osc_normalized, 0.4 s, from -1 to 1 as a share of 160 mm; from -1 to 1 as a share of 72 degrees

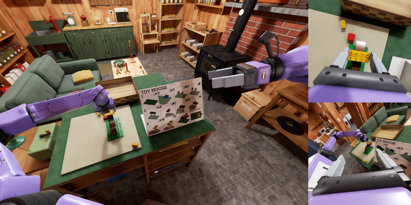R 489 -104 1314, -1 94 -33, 95 -10 -30, 94. L 534 398 981, 30 20 -93, 56 -83 0, 63. Base. Camera 130 18 1522, 70 15 -70, 21 -98 0

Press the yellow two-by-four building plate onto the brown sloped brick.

[0.000, 0.000, 0.000, 0.000, 0.000, 0.000, -1.00, 0.002, 0.005, -0.010, 0.000, 0.000, 0.000, -0.12, 0.000, 0.000, 0.000]
